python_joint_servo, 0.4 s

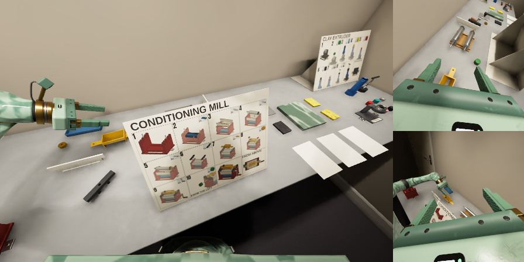R joints 108 45 -37 125 -107 79 -13, 396 -64 523, 44 85 -29, 87 -34 35, 110. L joints 23 63 -1 103 -95 76 -68, 523 338 161, 47 -71 -53, -83 -56 1, 80. Torso joints 257. Base. Head 0 50. Camera 178 0 487, 64 0 -77, 0 -100 0
right.servo_j([1.877, 0.778, -0.649, 2.186, -1.860, 1.379, -0.223])
right.gripper.move(0.110)
left.servo_j([0.400, 1.092, -0.010, 1.799, -1.664, 1.335, -1.186])
left.gripper.move(0.080)
torso.move(0.257)
base.move(0.000, 0.000, 0.000)
head.move(0.001, 0.872)

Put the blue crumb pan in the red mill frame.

right.servo_j([1.884, 0.776, -0.648, 2.182, -1.859, 1.382, -0.224])
left.servo_j([0.119, 1.125, 0.286, 1.987, -1.861, 1.206, -0.580])
torso.move(0.255)
head.move(0.001, 0.871)
